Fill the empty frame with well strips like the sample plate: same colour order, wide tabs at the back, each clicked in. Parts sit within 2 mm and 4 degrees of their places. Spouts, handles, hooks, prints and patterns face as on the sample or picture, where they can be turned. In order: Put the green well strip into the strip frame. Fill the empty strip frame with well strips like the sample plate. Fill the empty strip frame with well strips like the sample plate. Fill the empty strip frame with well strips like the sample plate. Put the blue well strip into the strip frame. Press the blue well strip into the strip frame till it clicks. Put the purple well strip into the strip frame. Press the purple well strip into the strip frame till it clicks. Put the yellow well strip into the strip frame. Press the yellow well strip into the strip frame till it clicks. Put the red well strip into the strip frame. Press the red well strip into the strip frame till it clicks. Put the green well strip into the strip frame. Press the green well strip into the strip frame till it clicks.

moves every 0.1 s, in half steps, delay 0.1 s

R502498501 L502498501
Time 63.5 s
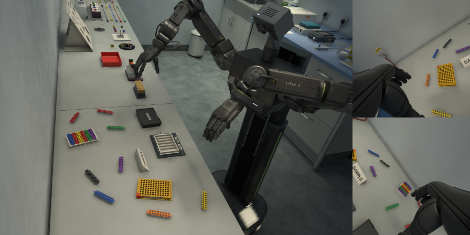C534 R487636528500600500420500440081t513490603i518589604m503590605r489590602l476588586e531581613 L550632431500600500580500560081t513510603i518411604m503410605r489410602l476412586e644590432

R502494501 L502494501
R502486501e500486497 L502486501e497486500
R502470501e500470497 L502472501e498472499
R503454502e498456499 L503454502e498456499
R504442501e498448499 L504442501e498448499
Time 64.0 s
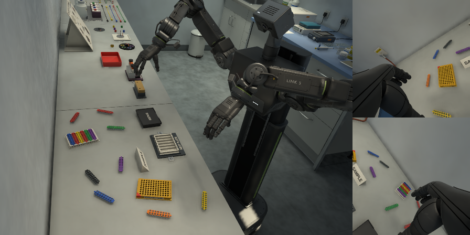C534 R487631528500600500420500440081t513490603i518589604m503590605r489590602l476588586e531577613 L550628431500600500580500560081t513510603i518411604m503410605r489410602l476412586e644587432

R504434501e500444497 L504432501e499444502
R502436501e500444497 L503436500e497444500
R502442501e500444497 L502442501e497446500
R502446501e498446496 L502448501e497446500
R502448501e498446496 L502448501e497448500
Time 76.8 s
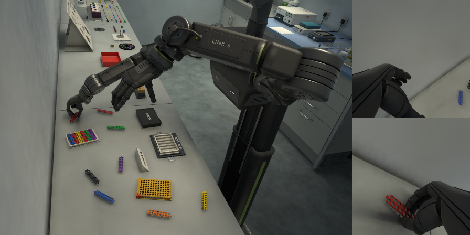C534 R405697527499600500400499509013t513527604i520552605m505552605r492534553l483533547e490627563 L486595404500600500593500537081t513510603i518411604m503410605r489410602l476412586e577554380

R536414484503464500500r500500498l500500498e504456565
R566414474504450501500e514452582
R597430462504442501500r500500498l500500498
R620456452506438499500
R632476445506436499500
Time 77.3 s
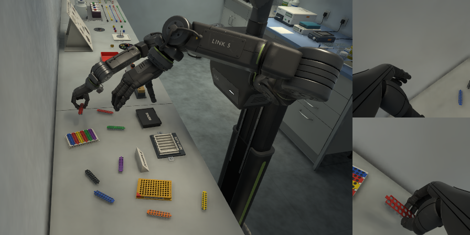C534 R416682522498600503402499480013t513526604i520551605m505551605r492533550l482533545e492619576 L486595404500600500593500537081t513510603i518411604m503410605r489410602l476412586e577554380

R635492445506436499500r500501498l500501498
R636498443503436500500
R636500443503436500500
R637500445504438501500
R637500445503438502500r500501499l500501500
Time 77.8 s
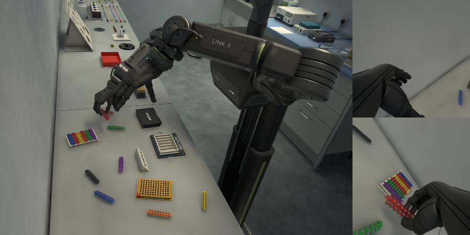C534 R447681510495600506424499435013t513526604i520551605m505551605r492534548l482534543e498616588 L486595404500600500593500537081t513510603i518411604m503410605r489410602l476412586e577554380

R637498445503436502500
R637500445503436502500e502498504
R637500445503436502500
R637500445500436503500
R636500443500436503500
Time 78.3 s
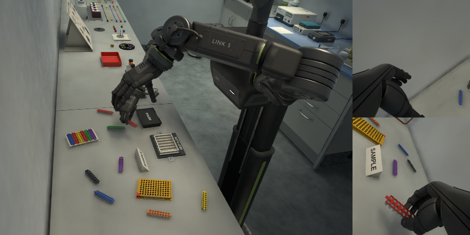C534 R475681498489599504462500408013t513526604i520551605m505551605r492535548l482535543e499617589 L486595404500600500593500537081t513510603i518411604m503410605r489410602l476412586e577554380

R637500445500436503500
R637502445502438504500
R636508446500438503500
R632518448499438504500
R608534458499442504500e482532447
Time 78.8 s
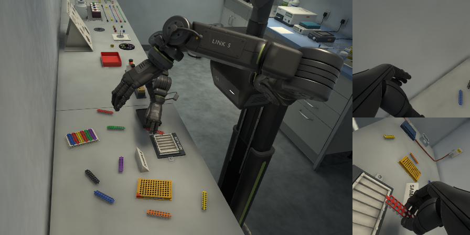C534 R504682486485599499507500400013t513526604i520551605m505551605r492535548l482535543e497623582 L486595404500600500593500537081t513510603i518411604m503410605r489410602l476412586e577554380

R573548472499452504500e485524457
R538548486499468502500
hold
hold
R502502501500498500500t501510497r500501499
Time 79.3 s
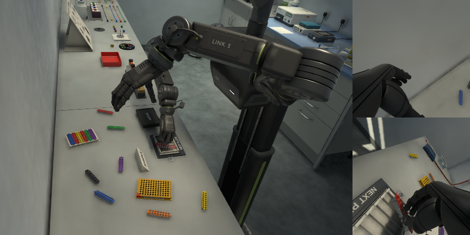C534 R513690482484599495529500404000t513536601i519545603m505545602r492535548l482535543e495626576 L486595404500600500593500537081t513510603i518411604m503410605r489410602l476412586e577554380

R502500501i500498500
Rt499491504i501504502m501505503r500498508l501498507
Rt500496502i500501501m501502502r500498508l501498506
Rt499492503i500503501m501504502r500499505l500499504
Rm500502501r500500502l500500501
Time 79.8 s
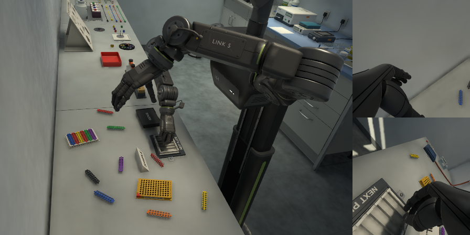C534 R513690482484599495530500404003t513532603i519548605m505548604r492534554l482533549e495626576 L486595404500600500593500537081t513510603i518411604m503410605r489410602l476412586e577554380

Rr500500502l500500501
Rr500500502
R502492501500502500500t500494500i500506500m500506500
R502478501500508500500t500492500i500508500m500508500
R501466496500518497500t500493500
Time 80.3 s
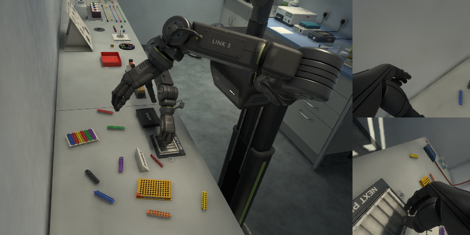C534 R513689483484599495529500404012t512527604i519551605m505552605r492534556l482533550e495626576 L486595404500600500593500537081t513510603i518411604m503410605r489410602l476412586e577554380

R498462489501532496500
R495466476500546493500
R494472461502558491500
R491480448500566490500
R489486440499572492500
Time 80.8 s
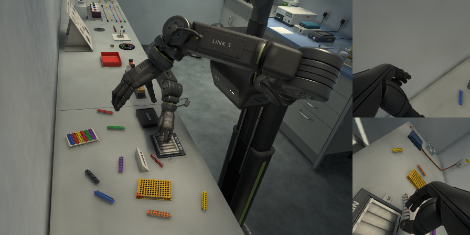C534 R512682478488599500500500400023t512521604i519557605m505557605r492534556l482533550e496630574 L486595404500600500593500537081t513510603i518411604m503410605r489410602l476412586e577554380

R486496438497574490500e512562422
R486502438497576490500e517562416
R487514443494574491500e524558421
R493524452493570492500e502526422
R496534468495562494500e456464418
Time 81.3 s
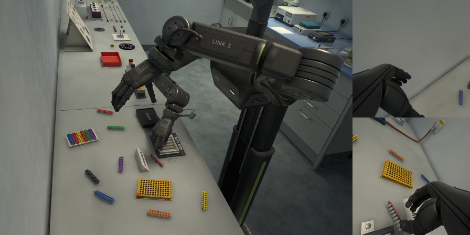C534 R509683464498600502443501418023t512521604i519557605m505557605r492534556l482533550e499644555 L486595404500600500593500537081t513510603i518411604m503410605r489410602l476412586e577554380

R499536484495552496500e424412414
R495530496497540498500e428406425
R495518504e457436454
hold
hold
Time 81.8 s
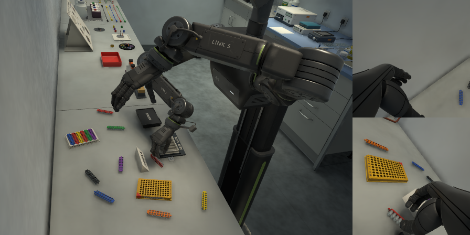C534 R508689462500600500424500435023t512521604i519557605m505557605r492534556l482533550e488630542 L486596404500600500593500537081t513510603i518411604m503410605r489410602l476412586e577554380

R502498504
hold
hold
hold
hold
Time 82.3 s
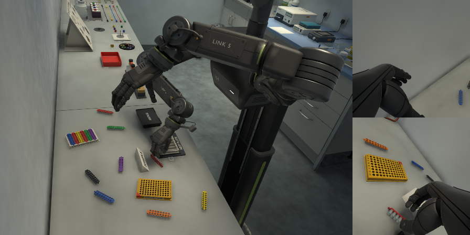C534 R509689462500600500424500435023t512521604i519557605m505557605r492534556l482533550e488630541 L486595404500600500593500537081t513510603i518411604m503410605r489410602l476412586e577554380

R500500503
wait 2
R497518500
R496534499499502502500
R496544499
R497542500
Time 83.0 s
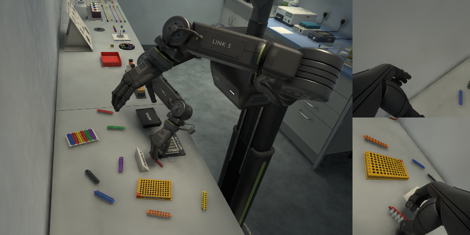C534 R508694462500600500423500436023t512521604i519557605m505557605r492534556l482533550e489632542 L486595404500600500593500537081t513510603i518411604m503410605r489410602l476412586e577554380

R500534500
R502524501
R502516501
R502510501
hold
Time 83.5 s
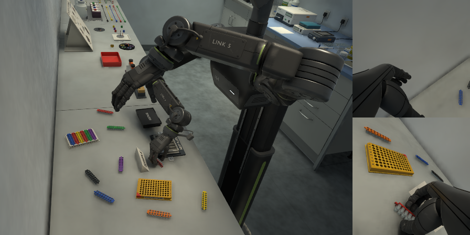C534 R507699462500600500423500436023t512521604i519557605m505557605r492534556l482533550e491635542 L486595404500600500593500537081t513510603i518411604m503410605r489410602l476412586e577554380

hold
hold
Rt500503500i500498500m500497500
Rt500506500i500495500m500495500
Rm500495500
Rt500505500i500495500m500495500
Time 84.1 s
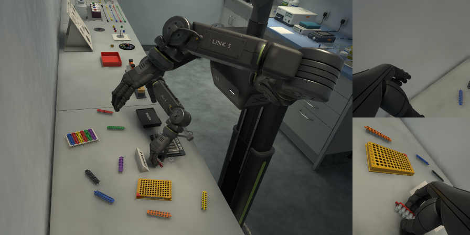C534 R508699461500600500423500436015t512526605i520553605m505553605r492534556l482533550e491635542 L486595404500600500593500537081t513510603i518411604m503410605r489410602l476412586e577554380

Rt500504500i500495500m500495500
Rt500504500i500495500m500495500
Rt500501500i500499500m500499500
Rt501507498i500498499m500498499r500500499
Rt501513495i499496498m500496497r500500497l500500498
